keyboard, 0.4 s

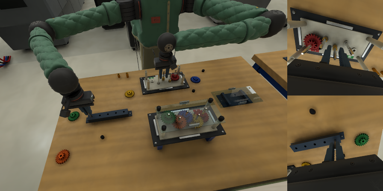R -287 511 308, 0 100 0, -99 0 -15, 7. L 90 536 556, 0 100 -1, -99 0 -15, 24. Camera 587, -4 79 61, 100 5 0

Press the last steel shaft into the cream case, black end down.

R> d29 r73 w22 x7 L> d20 r71 w1 z17
